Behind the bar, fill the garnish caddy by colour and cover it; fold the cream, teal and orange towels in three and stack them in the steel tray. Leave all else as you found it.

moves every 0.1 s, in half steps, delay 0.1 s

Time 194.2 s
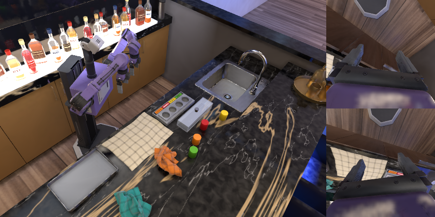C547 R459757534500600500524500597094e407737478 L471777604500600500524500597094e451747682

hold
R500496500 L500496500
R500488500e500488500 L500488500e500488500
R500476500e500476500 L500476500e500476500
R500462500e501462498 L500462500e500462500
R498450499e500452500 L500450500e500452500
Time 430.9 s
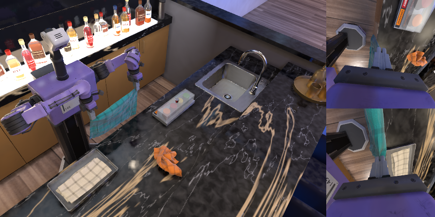C547 R423758466513598488574483435002e362701408 L481758532514598488575482436002e465744612

hold
hold
hold
hold
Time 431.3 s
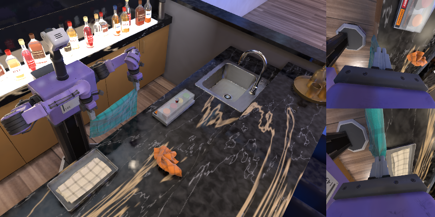C547 R423758466513598488574483435002e362701408 L481758532514598488575482436002e465744612

hold
hold
hold
hold
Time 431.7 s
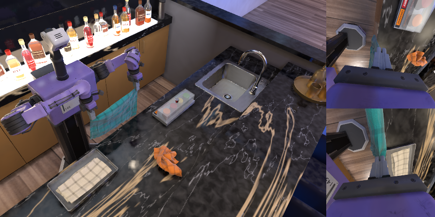C547 R423758466513598488574483435002e362701408 L481758532514598488575482436002e465744612

hold
hold
hold
hold
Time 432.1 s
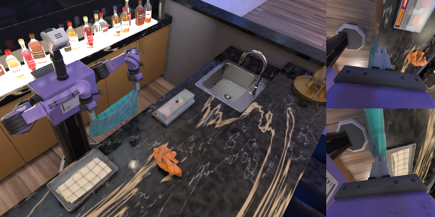C547 R423758466513598488574483435002e362701408 L481758532514598488575482436002e465744612

hold
hold
hold
hold
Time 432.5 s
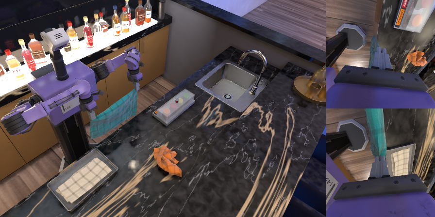C547 R423758466513598488574483435002e362701408 L481758532514598488575482436002e465744612

R509500489 L511500490
R523500479 L524500480
R541500464501500503500 L541500464502502501500
R552502453 L552500453503502503500
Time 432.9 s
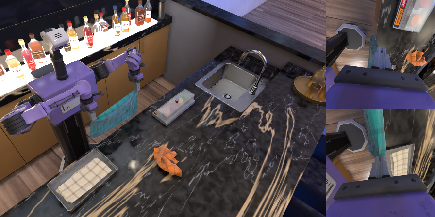C547 R425758464513598489574483435002e362702408 L483758531513598489575482436002e466743611

R560500446503500503500 L560500446503500503500
R561502444503498503500 L562500447503500503500
R560504446505498504500 L562504447503500503500
R559508448505500504500 L561508449505500504500
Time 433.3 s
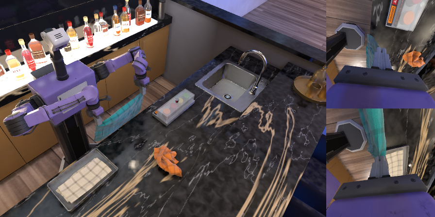C547 R435758455510599490575486435002e364703408 L493758522511599491575486435002e473738604

R559518448505500504500 L559518448505500504500e537484447
R558526449506500505500 L558526449506500505500
R555534450506500507500 L555534450506500507500
R552540453506500507500 L554540454506500507500
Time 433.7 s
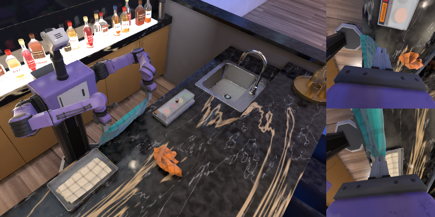C547 R445761447507600494575491435002e368706408 L503761514508600494575490435002e479734595

R551544455506500507500 L551544455506500507500
R548546456507500508500 L550546457506500507500
R548546458507500508500 L550546457507500508500
R548548458507500508500 L549548459507500508500
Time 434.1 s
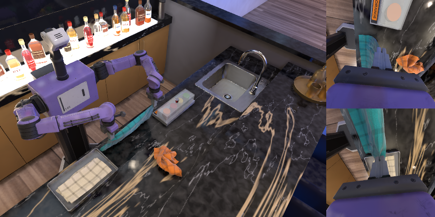C547 R455770439502600498576498435002e376712409 L513770505502600498576497435002e485733584

R548550458507500508500 L548552458509500509500
R545554459508500510500 L544554461509500509500
R542556462508500510500 L543556463508500510500
R541558464508500510500 L541558464507500510500
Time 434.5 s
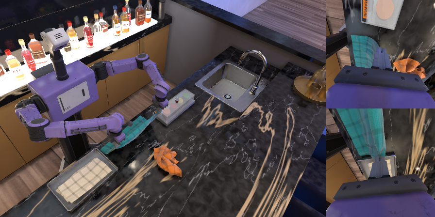C547 R462777432496600502576504435002e381716410 L520777499497600503576504435002e488733576

R540560465507500508500 L540560465507500508500
R539562467507500508500 L539562467507500508500
R536564468506500507500 L536564468507500508500
R535566467506500507500 L536564468
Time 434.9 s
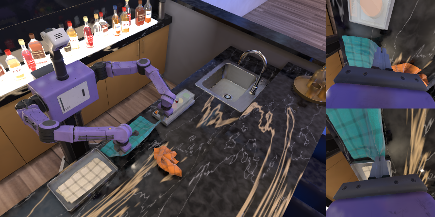C547 R468787427491599507575512435002e389723414 L526787494491599508575511435002e491735564

R535566467 L536566468505500504500
R534566469503500503500 L533566471
R531564475503500503500 L529564474503500503500
R526560477 L526560477504500502500
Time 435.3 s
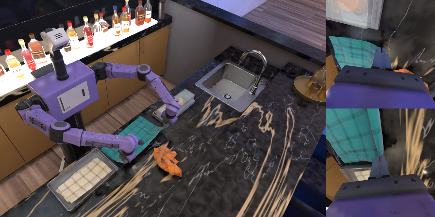C547 R474798421488599510575516435002e397733420 L532798488488599510575516436002e491739553

R521548483 L521548483
R515536487 L515536487
L508518493500500500500
hold
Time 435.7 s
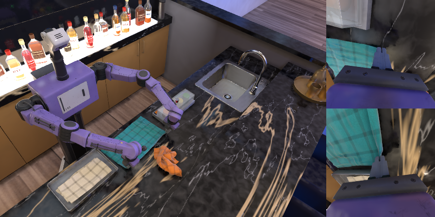C547 R478806418487599511574517435002e403742429 L536807485487599512575517436002e491743545

L500500500
hold
R500500500
hold
hold
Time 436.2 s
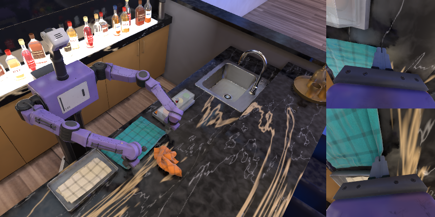C547 R478807418487599511575517435002e404743431 L536807485487599511575517436002e490744544

hold
R498500499500500500510 L500500500500500500510
R501502498500500500520 L501502498498500499520
R502502496499500497500 L502502496
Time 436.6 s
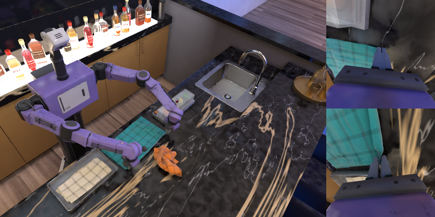C547 R478807418487599511575517435022e404743431 L536807485487599511575517436016e490744544

R503504497 L502502496497500497500
hold
hold
hold
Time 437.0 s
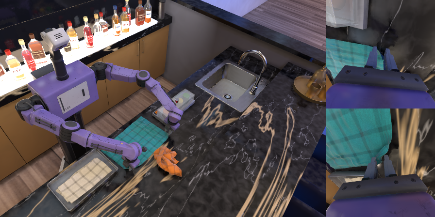C547 R479808418488599510575516435022e404743430 L537807485489599510575515435022e491744544

hold
R510500492495500496500 L510502492495500496500
R522502481490500489500 L522502481490500489500
R534498469482500481500 L536498470484500482500
R537490466478500475506 L540490465480500476507
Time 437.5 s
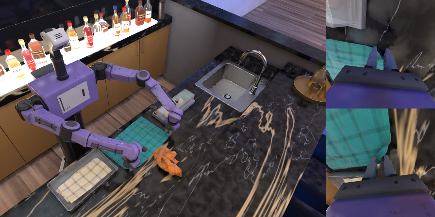C547 R480808417490599508575513435022e404744431 L538808484491599508575512435022e491744544

R530470472481500478500 L530470472481500478500
R518450484488500483507 L517450481485500484510
R507436494493500492500 L506434492493502492500
R501430503495502496504 L501430498495504496504
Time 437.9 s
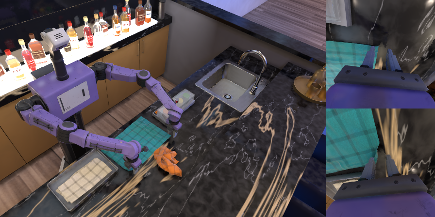C547 R485803412503600497576496435033e401738426 L543803478503600497576496435033e491743547

R496430509499506497500 L496432498499508497500
R493434516501512498503 L495434498499510497503
R488438525501516498500 L492438494501516498500
R483442532501520498503 L488440492501520498503
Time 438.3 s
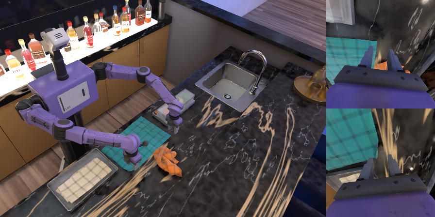C547 R485793413505600496574494433040e399732424 L543793478505600496573494432040e491739548

R480444539501524498500 L484446493501524498500
R478448543501526498500 L482448492501526498500
R477454547501528498500 L480454491501528498500
R476458548501530498503 L480458491501530498504
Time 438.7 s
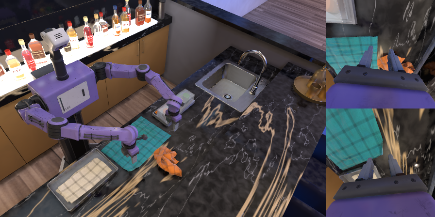C547 R482782420505600495563493422043e394723421 L541782477506600496563493422043e490733549

R474462552503532499500 L480462491501532498500
R473464554503534499500 L477466492503534499500
R473470556503534499500 L477468492503534499500
R473472556503534499500 L475472491503534499500
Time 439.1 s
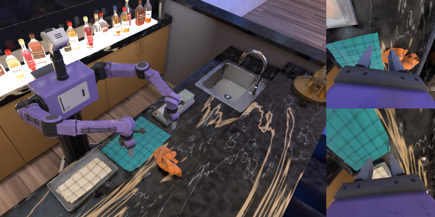C547 R478777427506600495549493413046e392719419 L538776476506600495549493413047e490730549

R472476553502532501500 L477474492501532498500
R473478549502528501500 L479480493501530498500
R477484540502522501500 L484484497500522500500e500498504
R485490528501516498500 L488490497500516500500
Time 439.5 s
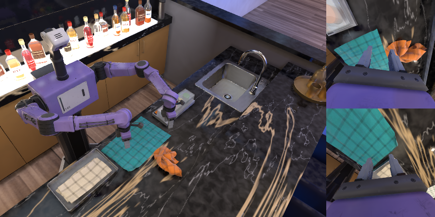C547 R473772437505600495530494405046e389714419 L533772474506600495530494405047e489727549

R491496516501510498500 L492494499500510500500
R497498507
hold
L500500500
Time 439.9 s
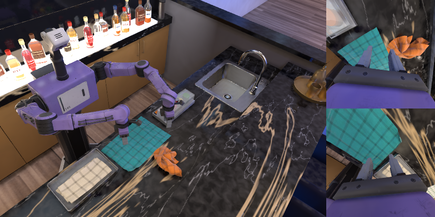C547 R471771440506600495525494403046e388714418 L532771474506600495524494403047e490728550

hold
hold
R507502494500506500500 L481500507502504501500
R515502487500510500500 L460500515502510501500
R523504478499518497500 L433502527502518501500
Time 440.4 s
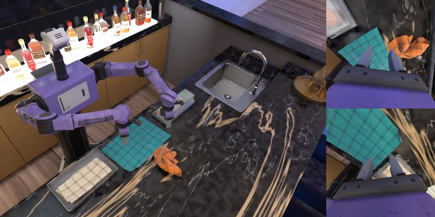C547 R472771440505600495523494403046e388714418 L531771474506600495523494403047e490728550

R529506474498524495500 L414504534502524501500
R534510474498528495500 L400508536502528501500
R535512472499530493500 L393510533504530502500
R536516470499530493500 L391514527504530502500
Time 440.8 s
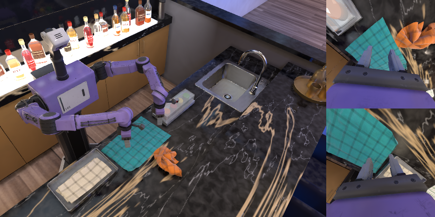C547 R478772435507600494508493401046e392716421 L515772480505600495508495400047e490728563

R535520472497530492500 L392516521504532502500
R534522474497532492500 L392518515504532502500
R532524477499534493500 L390520509504534502500
R532526482500536491500 L391524503504536502500
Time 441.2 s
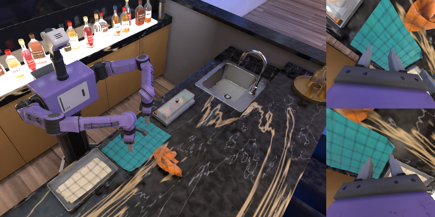C547 R483775431509599491491492401046e394719423 L499774483504600496492497400047e489729567

R532530484500538491500 L392528495503540503500
R533532491500538489500 L396532483505540504500e506512472
R535534496500540489500 L399534476505540504500
R537536506500540489500 L404540470503540503500
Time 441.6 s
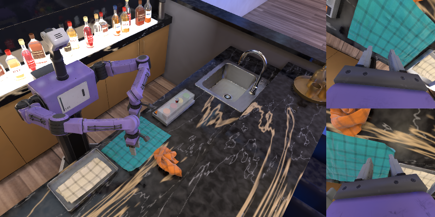C547 R489781429513599489467494406046e399724426 L479780481502600498467499406047e490730565

R540538509500538489500 L407544467503540503500
R538544513502536490500 L408550465501538503500
R535548514502532490500 L413554465501534503500
R529556513502528490500 L418564463501528503500
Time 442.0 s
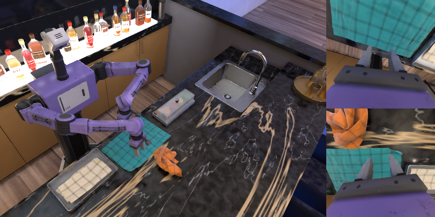C547 R495787430515598487449497414046e402729430 L466787476501600499449500414047e491732558

R524564511501522492500 L429570463501522503500
R515570507 L444576468
R507574503501506498500 L461578476500506500500
R502564501 L476566485
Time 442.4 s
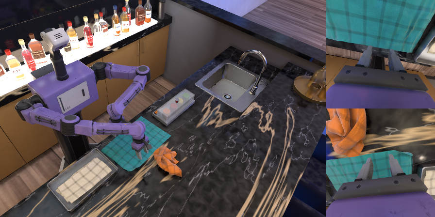C547 R498799432517598486439500421046e405737435 L454800470500600500439500421047e490738545

R502552501 L486550492
R500530500 L493528497
L496514498
hold
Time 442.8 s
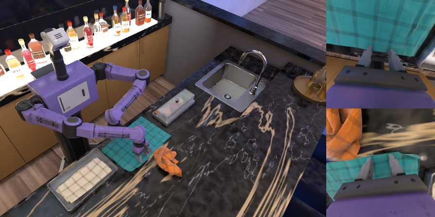C547 R499806432517598486439500421046e406741436 L452807468500600500439500421047e490741543

hold
hold
R502508501 L500508500
R501518503 L501518503
R501528503 L501528503
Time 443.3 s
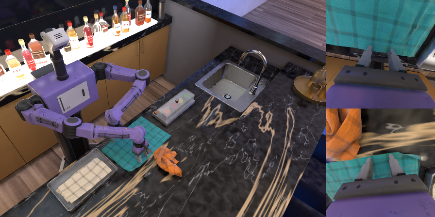C547 R499807432517598486439500421046e406741435 L452807468500600500439500421047e490741542

R500528500 L501528503
R500520500 L500520500
hold
hold
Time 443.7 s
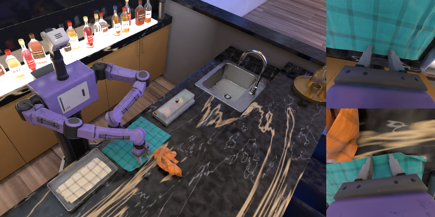C547 R499811432517598486439500421046e406744436 L452812469500600500439500421047e490743542

hold
R500500500 L499500502
R500502500 L500504500
R501504498 L500506500
R501506498 L500508500
R501506498 L500508500
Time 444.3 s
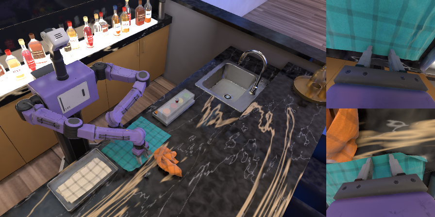C547 R499811432517598486439500421046e406744436 L452812469500600500439500421047e490744542

L500508500
L500510500
L500508500
R501508498
hold
R501508498500500500490 L500506500500500500490
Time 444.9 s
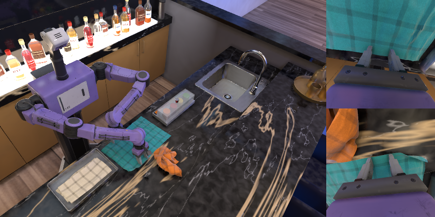C547 R499811432518597486439500421046e406745437 L452812469500600499439500421047e490744542

R501508498500500500490 L500506500499500502490
R501506498500500500494 L500508500500500500493
hold
R501508498500500500490 L500506500502500501490
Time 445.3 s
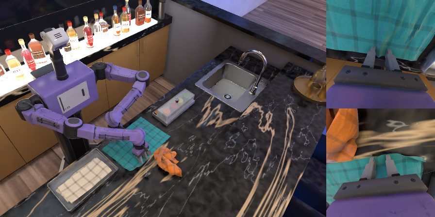C547 R499811432518597486439500421031e406745437 L452812469500600499439499421031e490744542

R501508498500500500490 L500506500501500503490
R501508498499500502495 L502508501501500503496
hold
hold
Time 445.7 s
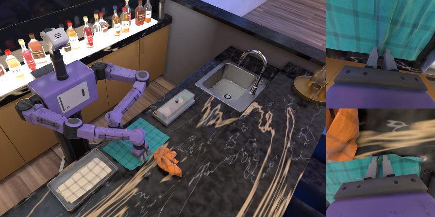C547 R499811432518597486439500421016e407745437 L452812469500600499439499421017e490744542

L500506500
R501506498500500500492 L500506500500500500492
R501508498500500500492 L500508500500500500492
L501508498500500500495
